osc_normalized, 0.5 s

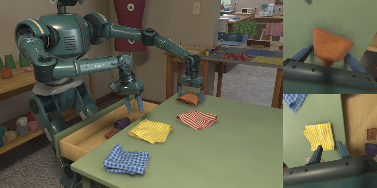R 543 -114 892, 25 2 -97, -97 1 -25, 50. L 618 298 820, -1 0 -100, -100 1 1, 110. Base. Camera 1148 -985 1362, -51 78 -35, 84 55 -2

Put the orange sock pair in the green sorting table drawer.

[0.000, 0.000, 0.000, 0.000, 0.000, 0.000, 0.09, 0.001, 0.001, -0.030, 0.000, 0.000, 0.000, -0.99, 0.000, 0.000, 0.000]
